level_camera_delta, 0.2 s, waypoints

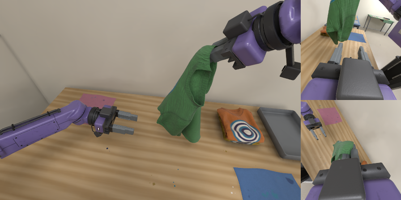R 142 165 329, -40 65 64, 49 -44 75, 7. L -66 430 317, 98 14 -15, -15 0 -99, 50. Base. Head 8 44. Camera 681, 0 69 72, 100 0 0

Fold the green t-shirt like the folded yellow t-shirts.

R508500503507512485501 L500500500500500500500
